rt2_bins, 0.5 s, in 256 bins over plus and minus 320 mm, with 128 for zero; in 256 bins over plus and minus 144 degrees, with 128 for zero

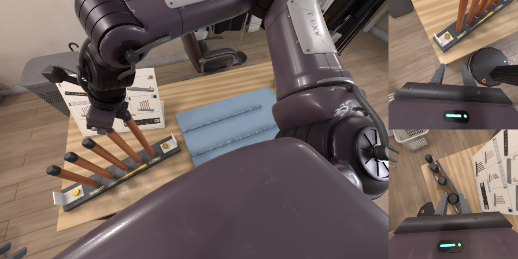R 426 59 341, 25 43 -87, 86 -50 0, 27. L 301 415 191, 35 -36 -87, -71 -71 1, 41. Base. Head -33 60. Camera 109 -34 693, 42 -27 -87, -54 -84 0

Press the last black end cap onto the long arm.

0 128 128 125 128 128 128 253 128 128 128 128 128 128 160 128 128 128 128 128
